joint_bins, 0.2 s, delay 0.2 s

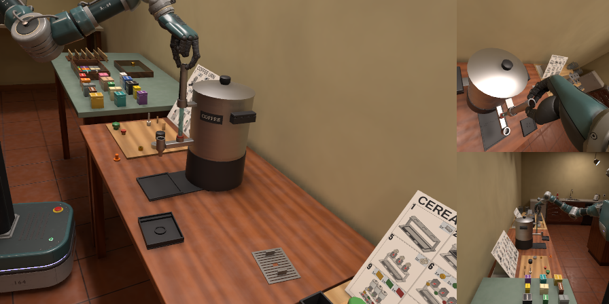R joints 53 53 -22 82 35 -89 34, 624 -468 416, 2 -3 -100, 83 -55 3, 14, tips 15 33 124, 23 63 125, 6 62 125, -10 43 56, -22 42 51. Torso joints 810. Base. Camera 448 -1479 656, 29 85 -45, 96 -27 12

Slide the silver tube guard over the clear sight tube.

116 128 129 128 126 138 132 1 128 128 128 128 128 128 128 128 128 128 128 128 128 128 128 128 128 128 128
